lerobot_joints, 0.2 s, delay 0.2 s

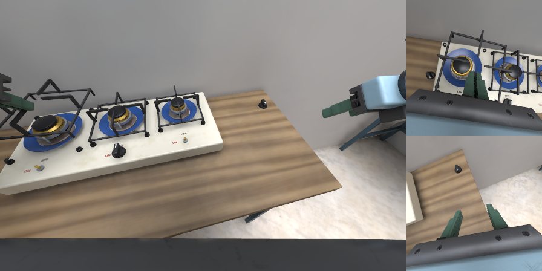R joints 123 76 -72 132 -98 87 51, 461 -324 177, 49 4 -87, 8 -100 0, 56. L joints 118 84 -65 128 -101 89 51, 462 409 193, 52 8 -85, 15 -99 0, 3. Torso joints 375. Base. Head 0 52. Camera 201 0 419, 62 0 -79, 0 -100 0
{"right_j1.pos": 123.0, "right_j2.pos": 75.6, "right_j3.pos": -72.4, "right_j4.pos": 131.9, "right_j5.pos": -98.4, "right_j6.pos": 86.9, "right_j7.pos": 51.2, "right_grip.pos": 51, "left_j1.pos": 118.2, "left_j2.pos": 83.7, "left_j3.pos": -65.4, "left_j4.pos": 127.5, "left_j5.pos": -100.7, "left_j6.pos": 89.2, "left_j7.pos": 50.6, "left_grip.pos": 3, "t1.pos": 374.6, "forward.pos": 0.0, "left.pos": 0.0, "turn_left.pos": 0.0, "pan.pos": 0.1, "tilt.pos": 52.0}

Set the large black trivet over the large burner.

{"right_j1.pos": 123.0, "right_j2.pos": 75.7, "right_j3.pos": -72.4, "right_j4.pos": 131.9, "right_j5.pos": -98.4, "right_j6.pos": 86.9, "right_j7.pos": 51.3, "right_grip.pos": 51, "left_j1.pos": 112.4, "left_j2.pos": 88.8, "left_j3.pos": -68.4, "left_j4.pos": 127.3, "left_j5.pos": -106.1, "left_j6.pos": 82.5, "left_j7.pos": 51.6, "left_grip.pos": 0, "t1.pos": 374.6, "forward.pos": 0.0, "left.pos": 0.0, "turn_left.pos": 0.0, "pan.pos": 0.3, "tilt.pos": 52.0}
